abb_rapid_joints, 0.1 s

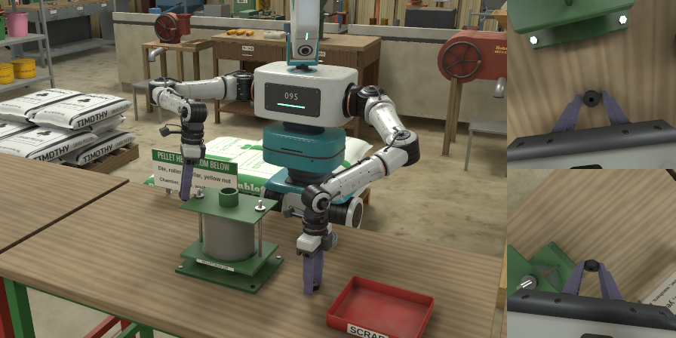R joints 93 36 -91 97 84 -94 -70, 504 -186 174, 11 -12 -99, -75 -66 0, 34. L joints 80 39 -99 72 87 -74 125, 546 271 15, -1 0 -100, -100 -1 1, 52. Torso joints 383. Base. Camera 1768 793 879, -80 -47 -37, -50 87 -1
T_ROB_R: MoveAbsJ [93.5,35.9,-90.7,97.1,83.7,-94.0,-70.3], vmax, fine, tool0;
T_ROB_R: g_MoveTo 34.3;
T_ROB_L: MoveAbsJ [80.0,38.6,-98.7,72.4,87.1,-73.6,125.1], vmax, fine, tool0;
T_ROB_L: g_MoveTo 52.2;
Set_torso [382.8];
Set_base [0.0,0.0,0.0];

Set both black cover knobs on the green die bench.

T_ROB_R: MoveAbsJ [92.1,37.2,-87.1,86.7,90.8,-94.2,-71.0], vmax, fine, tool0;
T_ROB_R: g_MoveTo 1.5;
Set_base [0.0,-0.1,0.0];
